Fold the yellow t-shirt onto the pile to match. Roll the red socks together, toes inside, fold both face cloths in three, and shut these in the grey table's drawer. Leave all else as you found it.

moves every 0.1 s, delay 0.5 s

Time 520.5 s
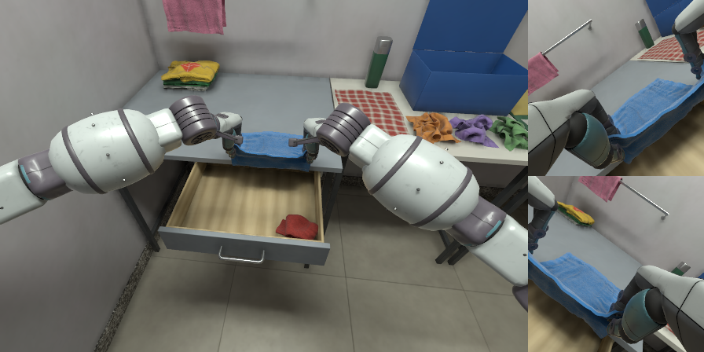C545 R532627400499598519498481598000t521545654i532562655m506560654e616604286 L475627406505598518475519405000t520457654i529439654m506440654e371585304 E507545

R501510511492500500500 L501509510492500502500
R502510510492500500500 L501510509493500502500
R502510509493500499500 L501510508493500503500
R501511508493500500500 L501511507494500502500
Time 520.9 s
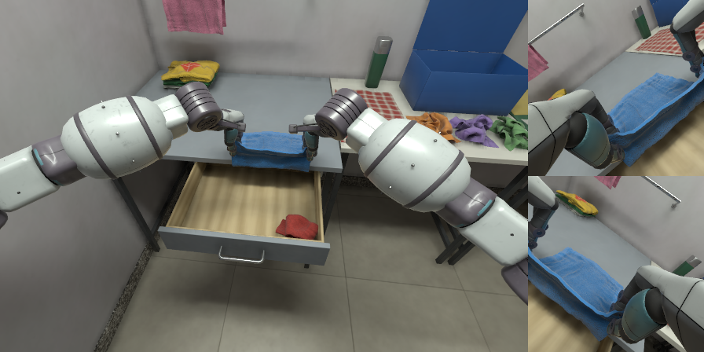C545 R532628405500600507498493600000t521545654i532562655m506560654e612600291 L475628410502600508475508404000t520457654i529440654m506440654e375583309 E507545

R501511507494500500500 L501511505495500502500
R501512505495500500500 L500512504495500502500
R500511504496500499500 L500511503496500501500
R501510503 L500510503497500501500
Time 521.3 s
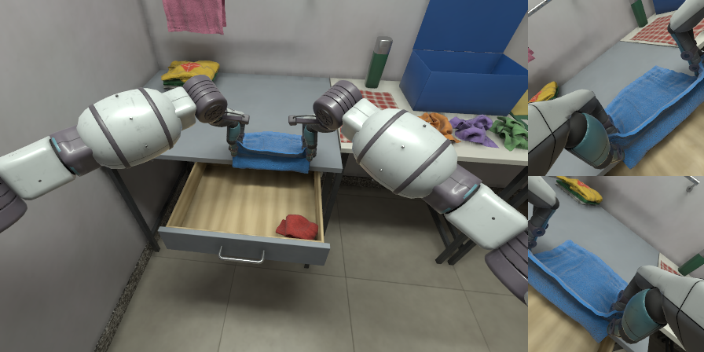C545 R533633409500600495497505600000t521545654i532562655m506560654e606597297 L475633414499600495475495403000t520457654i529440654m506440654e383581315 E507545

R501508502499500500500 L500509502498500501500
R501508501 L500507502
R501505500 L500505501
R500503500
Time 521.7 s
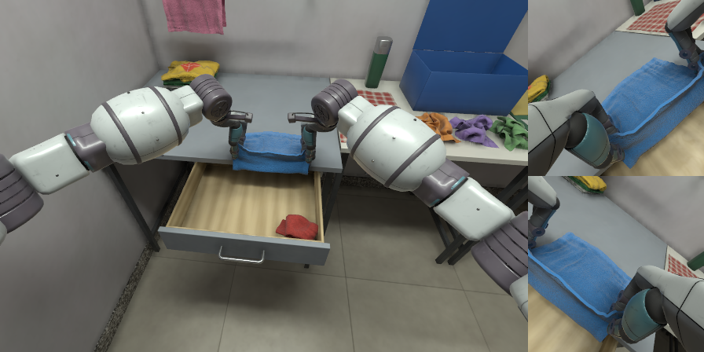C545 R533637411500599488497512599000t521545654i532562655m506560654e603597299 L476637415497599489475489404000t520457654i529440654m506440654e386582317 E507545

hold
L499501500
hold
hold
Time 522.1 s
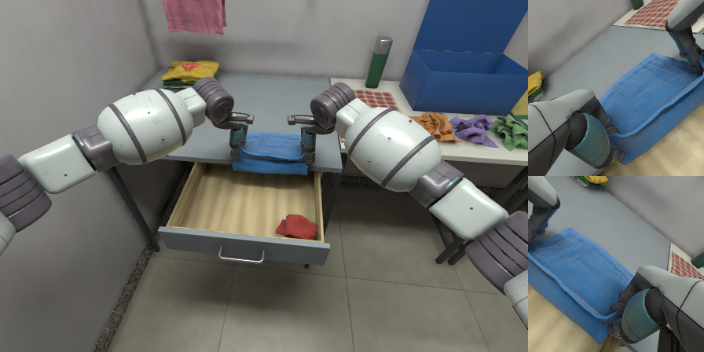C545 R533640412500599486497514599000t521545654i532562655m506560654e601597300 L476640416496599486475486404000t520457654i529440654m506440654e389583318 E507545

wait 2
R500501502t502518494i497492497m500499499 L499502501t504475492i500510496m500502498
R500502503t501501498i499509501m500514501 L499502502t502495497i501489502m500487501
R500502504t500482499i500525501m500524501 L499502503t501515499i501474501m500470502
R500502504t501478499i500529500m500528501 L500501503t501522499i500470500m500476500
R500501503501500500500t501476499i499529498m500518499 L501501503501500499500t500524500i500472499m500483499
R500503503502500500500t500489500i499525496m500512500 L502502503503500499500t500512500i500477498m500490499e497499499
R501503502504500500500t500497500i499518497m500506500 L501502503504500499500t500503500i500484498m500494500
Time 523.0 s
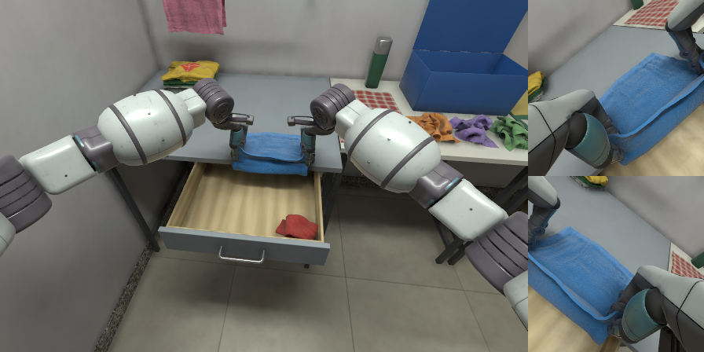C545 R533640412500599486497514599000t521545654i531562655m506560654e601598300 L476640416496599487475486404000t520457654i529440654m506440654e389583318 E507545

R500502502505500500500i499513498 L501501502504500499500i500488499
R500500502505500500500e506501496 L501501502505500498500
R499499502506500500500i500502501e506501496 L501500502506500498500i501499501
R500499502506500500500i501498502 L500499502506500498500t500497500i500497501
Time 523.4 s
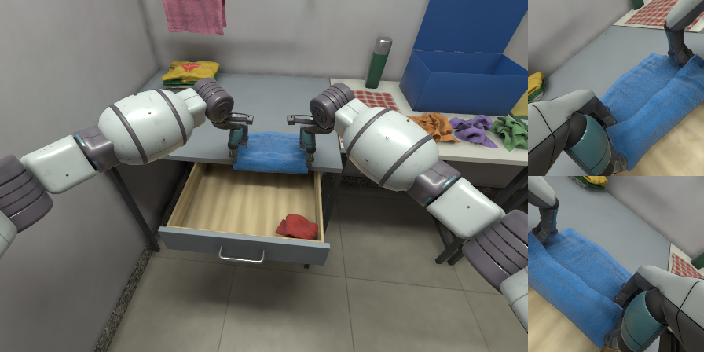C545 R533640413500599487497513599040t521526653i530585655m506587655e600598301 L476640418497599487475487404041t521474653i529413654m506413654e389583319 E507545

R500499501507500500500i501493503 L500498502506500499500t501493499i500504502m500502500
R501498502507500500500i501491502 L500498502507500499500t501488498i500508501m500503499
R500499502507500500500i500492501 L501499501507500498500t501484497i500513500m500505499
R499499502507500500500 L501499501507500498500t500489498
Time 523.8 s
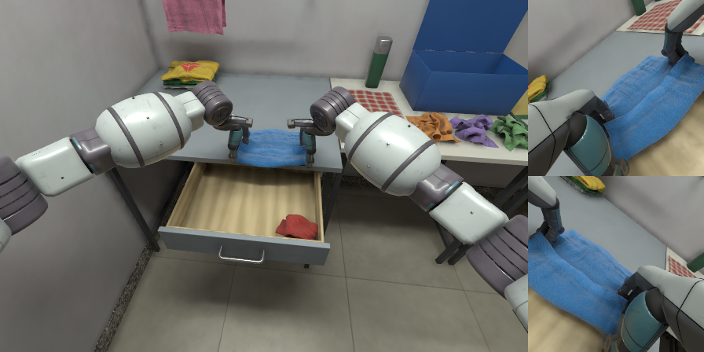C545 R533640414500600493497507600055t521522653i529603651m506593655e602599299 L476640418498600493475493403055t521477653i529397653m506407654e387583317 E507545

R500499501507500500500t500503500i500499500m500498500 L500499501507500498500t500496500i500504500m500503500
R500498501508500500500t500508499i500498500m500496499 L501498501508500498500t500501501m500502500
R501498501508500501500t500509499i500497500m500495499 L500498501508500498500t500503501
R500498501508500501500t500506499 L500498501508500498500t500503501m500502500
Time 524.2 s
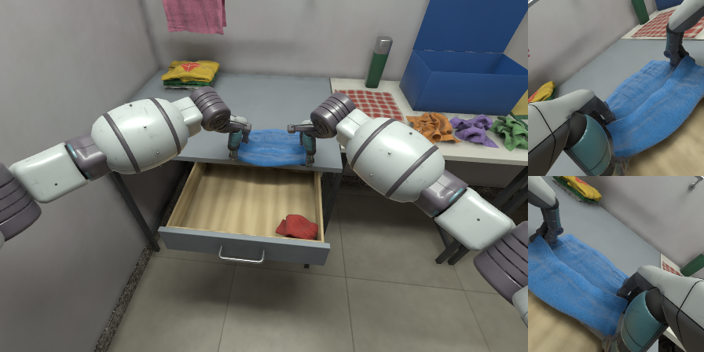C545 R533640415500600502497498600053t521523653i530598654m506593655e604600297 L476640420500600502475502403046t522471653i530400654m506409654e385585315 E507545

R500497500508500500500t500502500m500497500 L500497500508500497500i500499500m500501501
R499498499509500500500 L500498499508500497500t499503501
R499499498509500500500t500499500 L500498498508500498500
R500499498509500500500m500499500e507507489 L499499498508500498500e492506491
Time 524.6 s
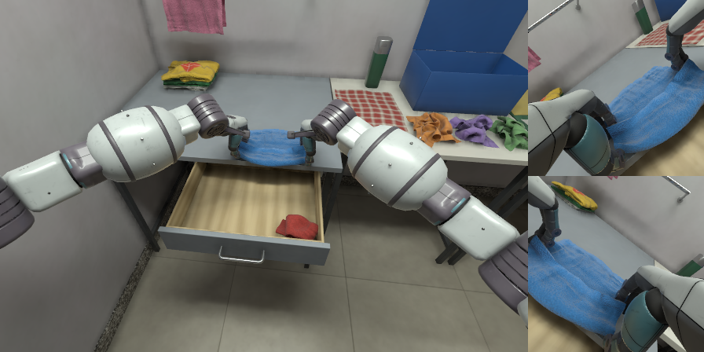C545 R533639416500599512498488599047t522525653i530593654m506592655e606603294 L476639420503599512475513404031t522462651i530408654m506413653e382587312 E507545

R500499497508500500500t500499500 L500499497508501498500
R501499498506500500500 Lt500501500
Rt500499501 L501500499502500499500
Ri500501500
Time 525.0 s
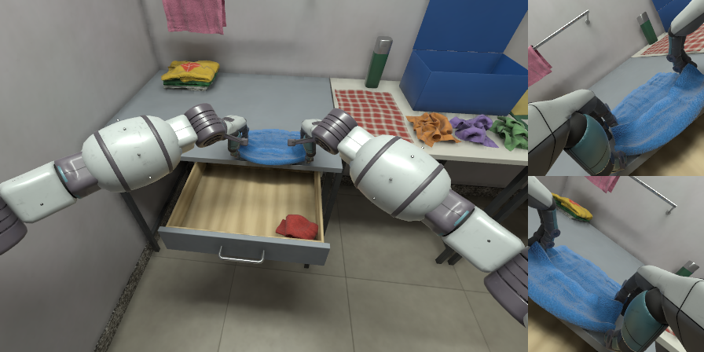C545 R533638417500597523498477597038t522531652i530591654m506587654e608606290 L477638421506597523476524406034t522465652i530407654m506414654e379590308 E507545

hold
hold
Ri500499500
Ri500499500 Lt500501500i500499500
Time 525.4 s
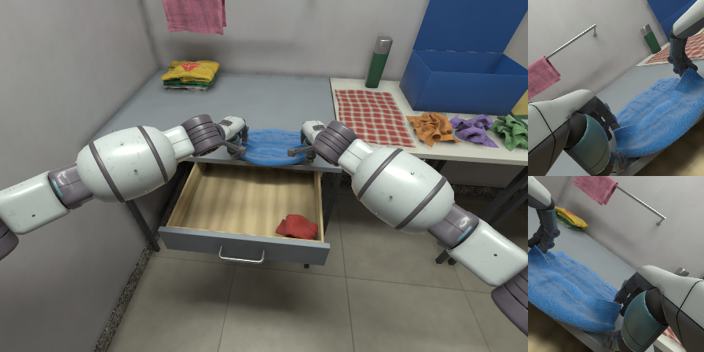C545 R533637416499594534498466594038t522530652i530591654m506586654e610608286 L477637421509594532476534409035t521467653i530407654m506414654e377592305 E507545

Rt500497500i500502500m500503501 Lt500505500i500498500m500497500
R500499500t500491500i500507500m500510501 L500499500t500512500i500495500m500490500
Rt500487500i500509500m500513500 Lt500516500i500493500m500486500
Ri500507500m500511500
Ri500504500 Lm500494500
hold
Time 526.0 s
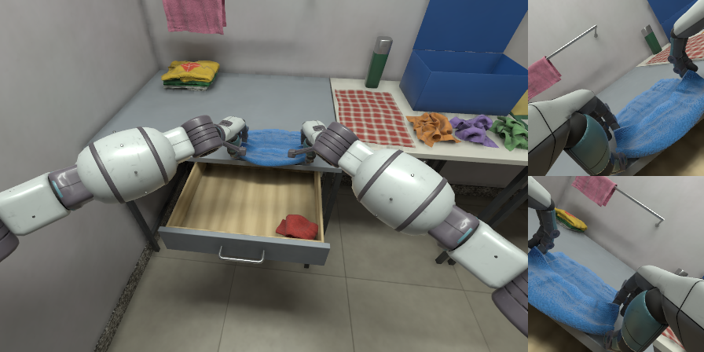C545 R533637416499594534498466594039t521529653i530591654m506586654e610609286 L477637421509594533476534409036t521467653i530407654m506414654e377593305 E507545

hold
hold
R500499500 L500499500
R500498500 L500498500
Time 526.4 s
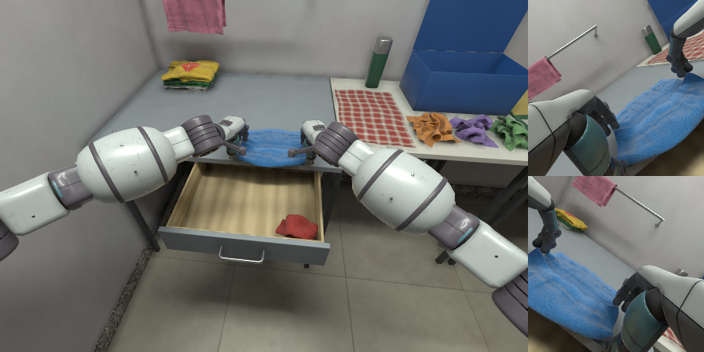C545 R533637416499594534498466594061t521518653i530599654m506599655e610608286 L477637421509594533476534409060t521482653i530400654m506401655e377592305 E507545

R500497500 L500497500
R500496500 L500495500
R500493500 L500493500
R500490500 L500490499
R499486499 L499487499
R499483498 L499483498
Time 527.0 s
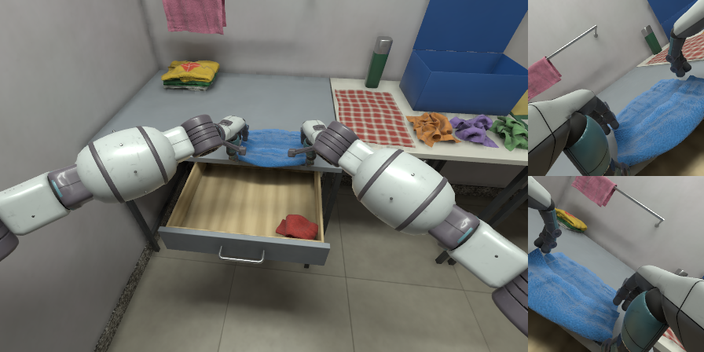C545 R533636416499594534498466594064t521516653i530600654m506601655e610608286 L477636421509594533476534409064t521484653i530400654m506400654e377592305 E507545

R499478497 L499479497
R500476496e506489504 L500477496e495488502
R500477495 L500477496e494487502
R500481495 L499481495
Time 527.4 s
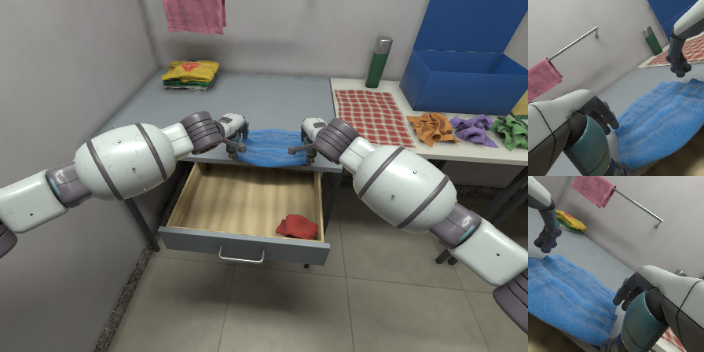C545 R533634416499594534498466594064t521516653i530600654m506601655e611608287 L477634420509594533476534409064t521484653i530400654m506400654e376591305 E507545

R499487496 L500487495
R499491498 L500491498
R499496499
L500499500
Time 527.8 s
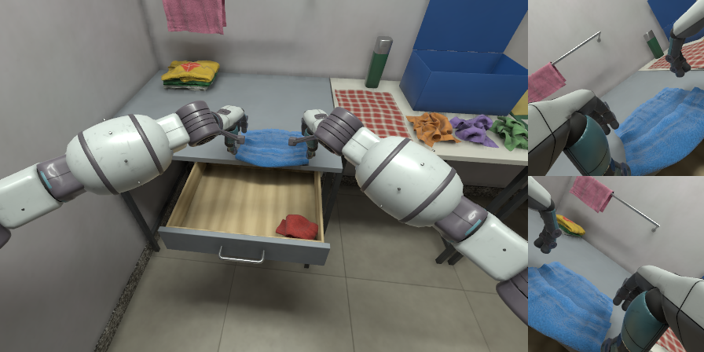C545 R533626415499594535498465594064t521516653i530600654m506601655e612605288 L476626419509594533476534409064t521484653i530400654m506400654e375588306 E507545

hold
hold
R499502497501500500500t500504500i500496500m500496500 L499502497502500500500t500496500i500504500m500504500
R498503494502500500500i500498500m500499500 L499503495503500499500t500495500i500502500m500501500
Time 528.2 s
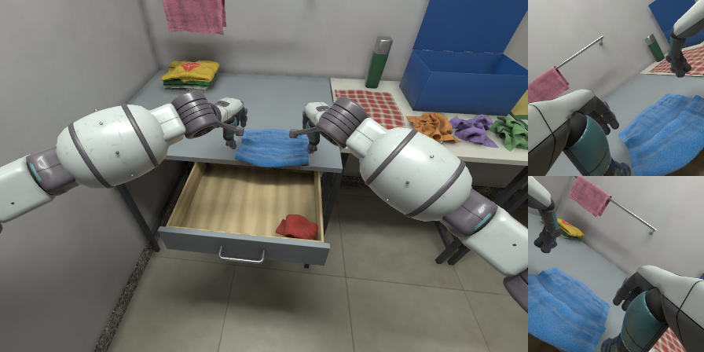C545 R533620413499594535498465594064t521516653i530600654m506601655e613603289 L476620418509594533476534409064t521484653i530400654m506400654e373585306 E507545

R498505492503500500500t500510499i500495500m500497499 L499505493504500499500t501488500i500506500m500503500
R498504492505500500500t500502500i500498500m500498500 L500504493504500499500t500498500i500502500m500502500
R497507491505500500500t500503500i500497500m500498500 L500507491505500499500t500497500i500503500
R497509490506500500500t500497500i500499500m500498500 L500508491506500499500t500504500i500500501
R497510490507500500500t500498500m500499500 L499511491506500498500
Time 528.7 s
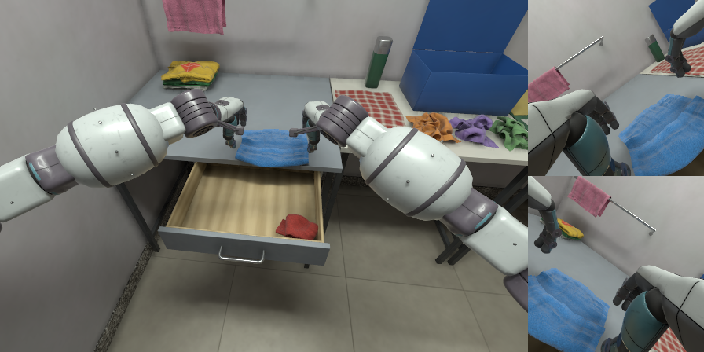C545 R532620413499594535498465594063t521516653i530600654m506600655e613603288 L476619417509594534476535409063t521484653i530400654m506400654e373585306 E507545

R497512489507500500500 L499512491507500498500
R497513490508500500500 L499513491508500498500
R496514491509500500500e502515483 L500515491509500498500i500500499e495516484
R497516493509500500500 L500516493509501497500e497518484
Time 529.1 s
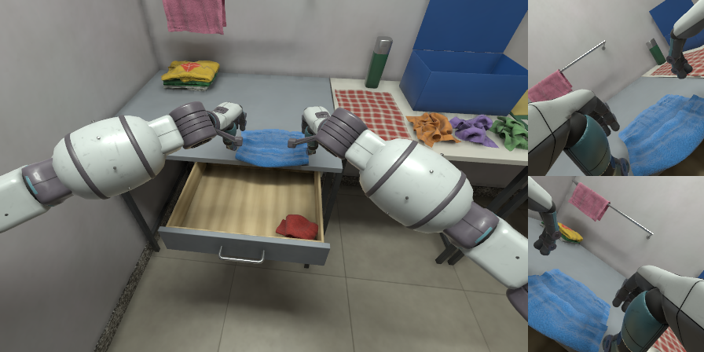C545 R531622410499592540498460592054t521522653i530596654m506597654e614606285 L476621415510592539477540411053t522477653i530404654m506403654e371589302 E507545

R498516495510499500500 L500517495509501497500e499521483
R499519498510500500500 L500518498509500498500e503524484
R500519500509500500500 L501519499509500498500e506524485
R500519501508500501500 L501519501508500498500
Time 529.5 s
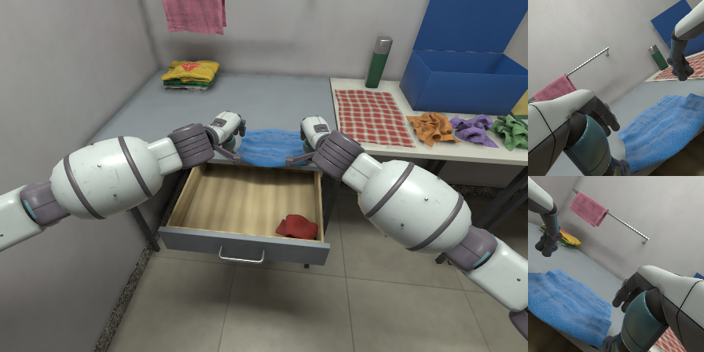C545 R530626406499587549498451587055t521521653i530595654m506596654e615612279 L476626411512587548478549416055t522480653i530404655m506404654e369595297 E507545

R501518502508500500500 L500518502508500498500
R500517502507500500500 L501516503507500498500
R501515503506500500500 L501515502506500498500
R501513504504500500500 L500513504
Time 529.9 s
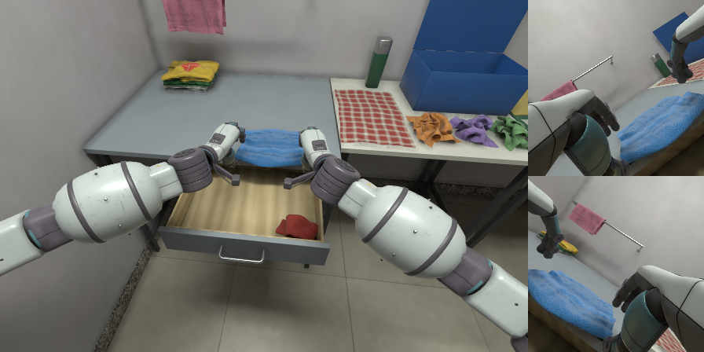C545 R530632405499580560498440580055t521520653i530595654m506596654e615619272 L476632410515580558480560423055t522480653i530404654m506404654e368602290 E507545

R500512504 L501512504
R500510505 L500509505
R500509504 L501510504
R501506503
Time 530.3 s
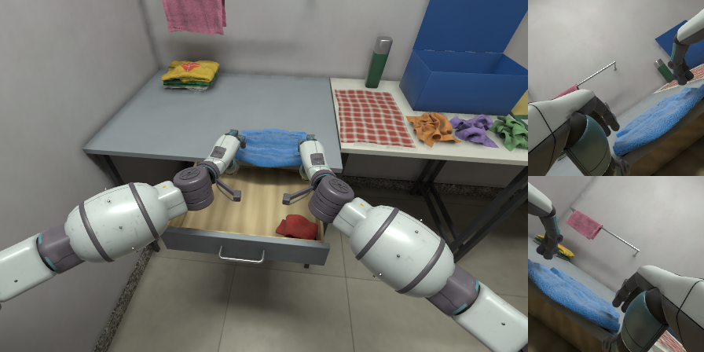C545 R529639406499573568498432573055t521520653i530595654m506596654e612626266 L476638411517573566481568429055t522480653i530404654m506404654e371612285 E507545

R501502501
hold
L500500500
Le499498502
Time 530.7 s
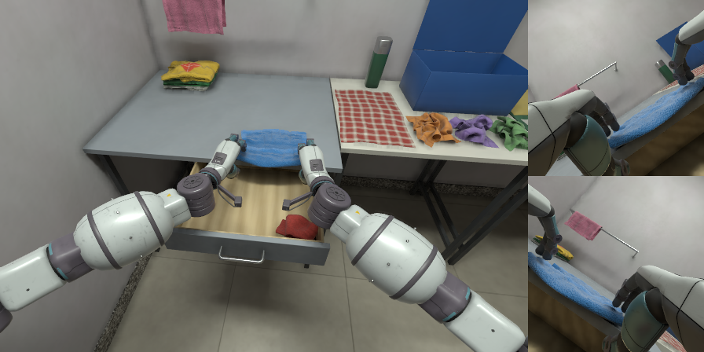C545 R530643407499571571498429571055t521520653i530595654m506596654e609629264 L476643413518571568482570431055t522480653i530404654m506404654e374616283 E507545

hold
hold
hold
R500503500 L500503500
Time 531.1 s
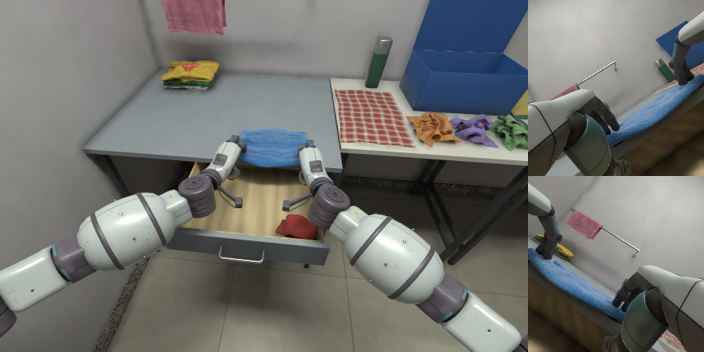C545 R530645408499571571498429571055t521520653i530595654m506596654e608630264 L476644413518571568482571431055t522480653i530404654m506404654e375617283 E507545

R500506500 L500505501
R500508500e499501499 L500507501
R500506500 L500506501
R500505500 L500505500
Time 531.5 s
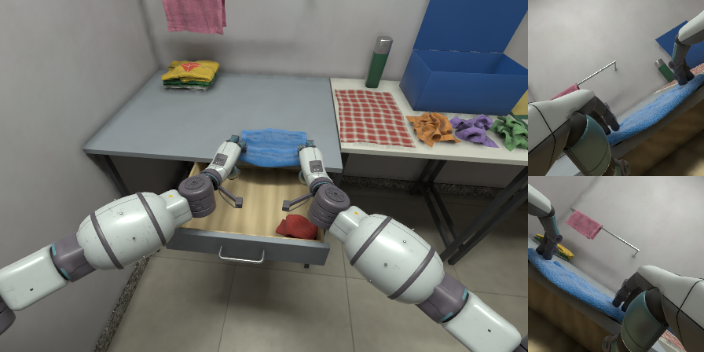C545 R530644408499571571498429571055t521520653i530595654m506596654e608630264 L476644413518571568482571431055t522480653i530404654m506404654e375616283 E507545

R500505500 L500504499
R500504499 L500503499
R500503497 L499503498m500501500
R499502495 L499502496500500500500
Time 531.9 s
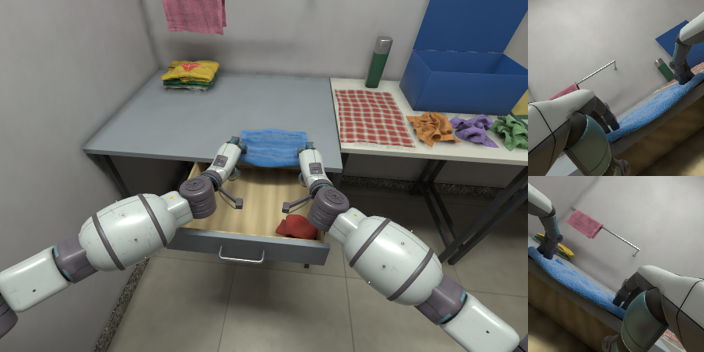C545 R530647408499571571498429571055t521520653i530595654m506596654e608630264 L476647414518571568482570431055t522480653i530404654m506404654e375618283 E507545

R499502493m500498500 L499501494i500502501
R500502492m500497500 L499501492
R500502491 L498501492
R500502491i500497500 L498502493i500503500m500502500
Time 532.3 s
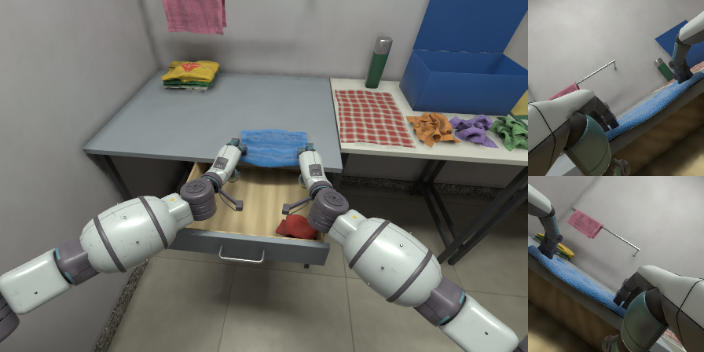C545 R530648408499570571498429570056t521520653i530597655m506597655e608631263 L476647414518571568482571432056t522480653i530403654m506403655e376618283 E507545

R500502492m500497499 L498502494
R500502494e505499497 L498501494i500504499m500503499e495497498
R500502495m500496499 L499501495
R501502496i501497500 L499501497
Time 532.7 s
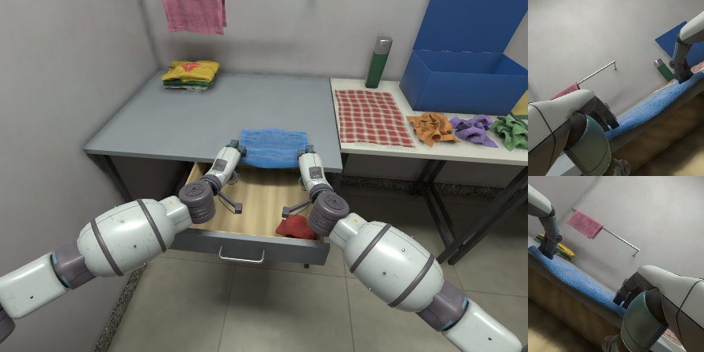C545 R530648405499570571498429570057t521520653i530597655m506597655e608631262 L476647411518571569482571432056t522480653i530403655m506403655e375619281 E507545

L500502498
hold
Ri500497500 L500502500m500501500
Rm501498500
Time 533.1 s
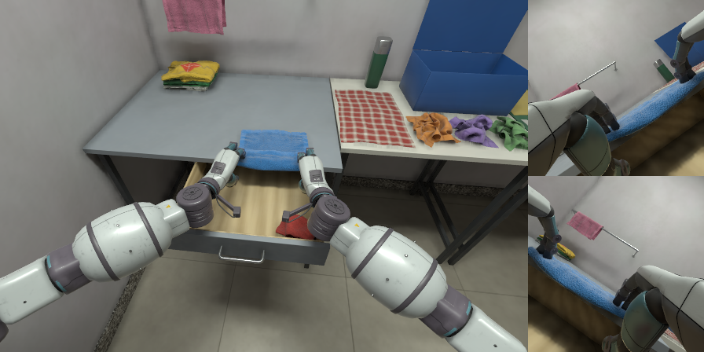C545 R530647402499570571498429570056t521520653i530596655m506596654e610631259 L475647408518570569482571432054t522480653i530405655m506405654e373618279 E507545

hold
Lm500501501
R499502500500500500500t500503500i499495500m500496500 L500502501500500500500t500497500i500504500m500503500
R499502501502500500500t500505500i499494500m499495500 L500501501502500500500t500496500i500505500m500505500
R499501502503500501500i500494500 L500501501503500499500t500496500m500505500
R500502502503500500500t500504500i500493499m500495500 L501501502503500499500t500496500i500505500m500505500
R500501502503500500500t500504500i500493499m500495500 L501501502503500499500t500497500i500505500m500505500
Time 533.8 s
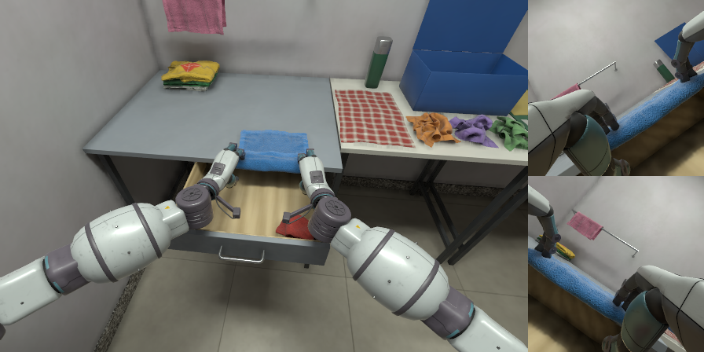C545 R530647401499570571498429570055t521520653i530595655m506595654e610632259 L475647408518570569482571432054t522480653i530405655m506405654e372618279 E507545

R500501502503500500500i500493500m500495500 L501501502504500499500t500497500i500505500m500505500
R500501502504500500500t500504500m500494500 L501501502504500499500t500497500i500506500m500505500
R500501502504500500500t500504500i500494500m500494500 L501500502504500499500t500497500i500506500m500506500
R500501502504500500500t500504500i500493499m500494499 L501500502503500499500t499496501i500506500m500506500
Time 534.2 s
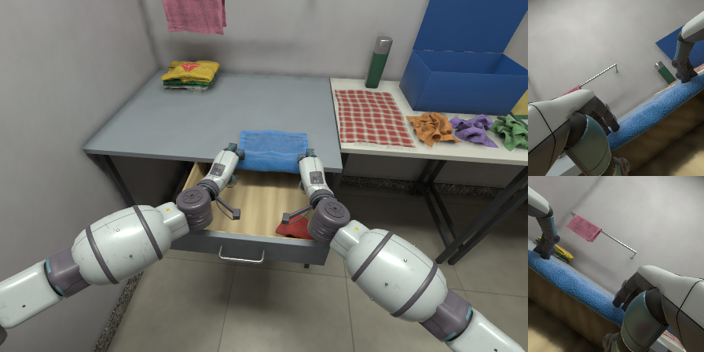C545 R530647402498568573499427568047t521525653i530592655m506592655e609633258 L475647408519568571483573434048t522476653i530408655m506408655e373619278 E507545

R500501502503500500500t500504500i500492499m500494499 L501501502503500499500t499496500i500507499m500506499
R500501502503500500500t500504500m500494499 L501501502503500499500t500496500i500507499m500506499
R500500502503500500500t500504500i500494500m500495500 L501501501503500499500t500495500i500507500m500506500
R500500502t500504500i500494500m500495500 L500500501503500499500t500495500
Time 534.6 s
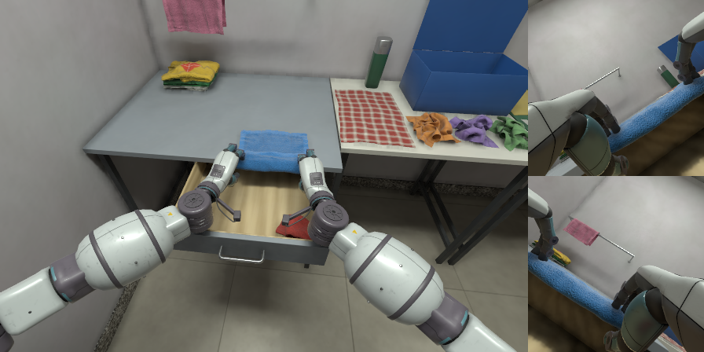C545 R530646403498563577498423563037t521529653i530586655m506587655e607635256 L475646409520563575484577439038t522472653i530414655m506414655e375623275 E507545

R500500502501500500500t500504500i500494500m500495500 L500499502t500496500i500506500m500506500
R500499502t500504500i500493500m500494500 L501499502t500495500i500508499m500507499
R500499502t500504500i500493499m500494500 L501499502t500495500i500508499m500507499
R500499502t500504500i500492499m500494499 L501499502t500495500i500507499m500507499
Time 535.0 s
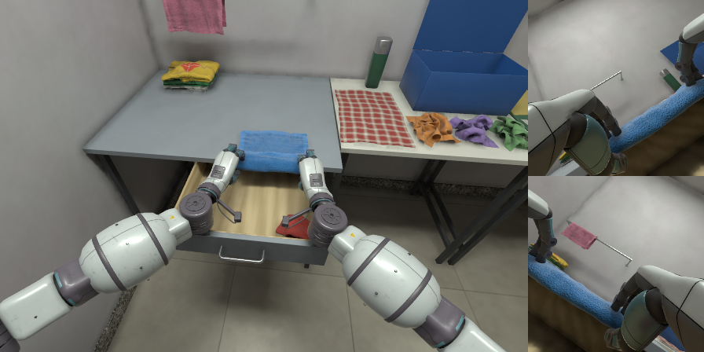C545 R530646403498560580498420560028t522533653i530581655m506582654e606636255 L476646410520560577485580442029t521468653i530418655m506418655e377626274 E507545

R500499501t499505500i500492499m500493499 L501499502t500495500i500507500m500506500
R500499501t499505500i500493499m500494499 L501499501t500495500i500506500m500506500
R500499502t500505500i500493499m500494500 L500499501t500495500i500507500m500506500
R500499502t500506500i500493500m500494500 L500500502t500494500i500508499m500507499
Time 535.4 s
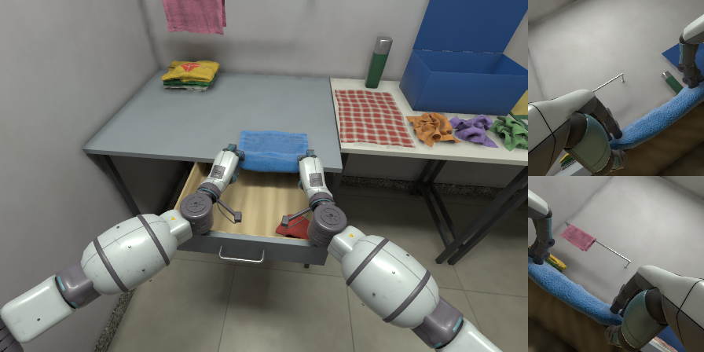C545 R529645404498559581498419559018t522538653i530575656m506577655e605637255 L476645410521558579485581444018t522463653i530425655m506424655e378627273 E507545

R500499502t500506499i500493499m500494499 L501499502t500493499i500509498m500508498e498496504
R501499502t500508499i500493498m500493499 Lt500496499i500504499m500508499
Rt500504499i500497499m500493499e502497503 L501500502t500490497i500508497m501505497
Rm501493499 Lt501482494i499513495m501507496
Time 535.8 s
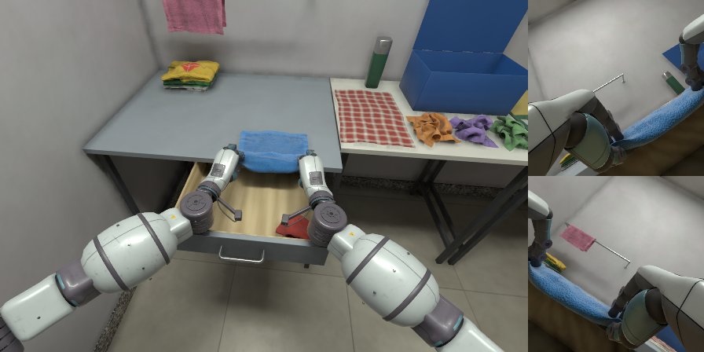C545 R529644404498559581498419559008t521542654i530569655m505571655e605637256 L476643410521558579485581444009t522458654i530430656m505429656e378627274 E507545

R500501501t501513496i499491497m501496497 L500501501t502474491i499518493m501508495
Rt502521494i499485495m501494496 Lt502474491i498519493m501509496
Rt503527491i498482493m501492495
hold
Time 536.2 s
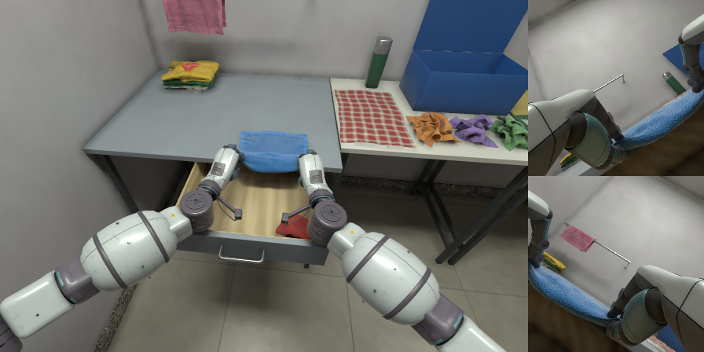C545 R529643405498559581498419559003t521543654i531566656m505566655e605636256 L476643411521558579485581444005t522458655i530433656m505433656e378626275 E507545

Ri498482493
Lt503474491
hold
Rt504526491i501482493
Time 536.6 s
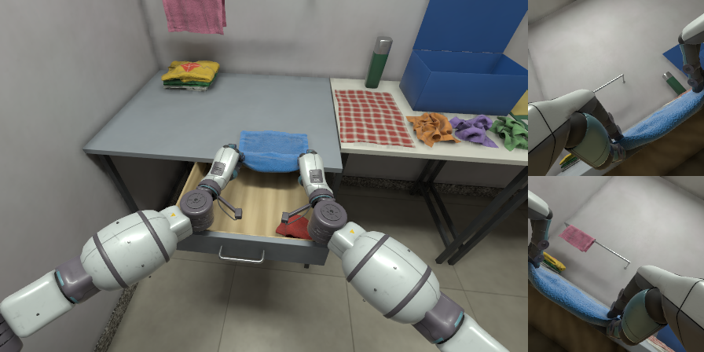C545 R529642405498559581498419559001t521544654i531565656m506565655e605636257 L476642411521558579485581444001t521456654i530434656m506434655e378626275 E507545

hold
hold
hold
R501499500499500500500 L500498500499500501500
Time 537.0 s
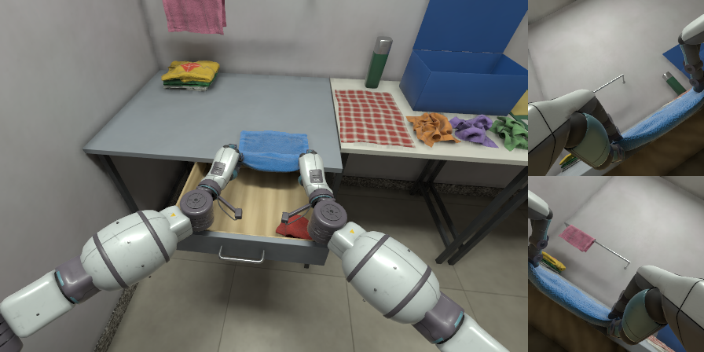C545 R529642405498559581498419559000t520544654i528565655m506565655e605636257 L476642411521558579485581444001t520456654i528434656m506435655e378626275 E507545

R501496499498500500500 L500495500498500501500
R501493499498500500500 L499493500497500501500
R500491499498500500500m500492496 L499492499497500500500m500508496
R500490498498500500500 L499490499497500500500
R500489498497500500500 L499489499
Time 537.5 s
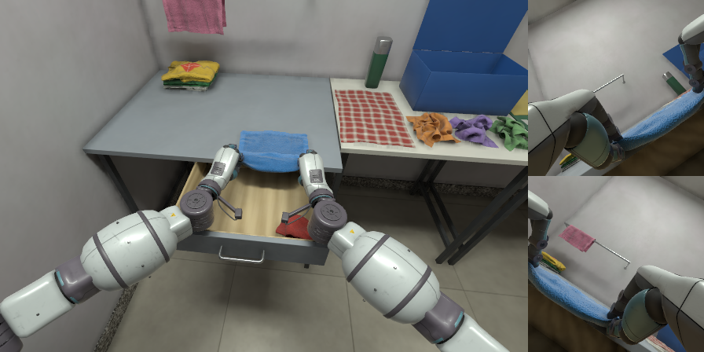C545 R529642405498559581498419559000t521544654i531564655m506565655e605636257 L476642411521558579485581444001t520456654i528434656m506435655e378626275 E507545

R501490498497500500500 L499489499498500501500
R501488498497500500500e509490507 L499490498497500501500i501519493
R500489497496500500500e510489508 L499487498496500501500
R500487497495500500500e510488509 L498487497495500501500
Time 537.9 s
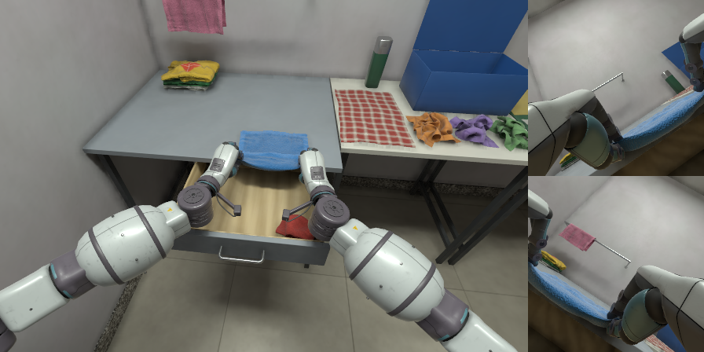C545 R530640404498561579498421561000t521544654i531564655m506564654e607634257 L476640410520561576485579441001t520456654i528434656m506435655e375623276 E507545

R499486496494500500500e509488509 L498486496494500502500t503473491
R500485495494500500500e509487509 L498485495494500502500
R499483494494500500500e509486510 L498484494494500502500
R498484494493500500500 L497484494494500502500m501507497
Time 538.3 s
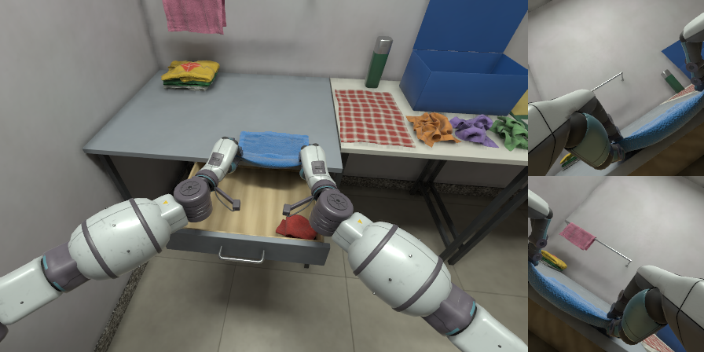C545 R530635403498564577498423564000t521544654i531564655m505563654e610631259 L476635410520564574484577438000t521456654i529435656m505436655e373619278 E507545

R497482494493500500500 L497483494493500502500i498518493
R496484494492500500500 L496484494492500502500
R496485495492500500500 L497484495492500502500t502472490e491476511
R496487496492500499500 L496486496492500502500e491477510
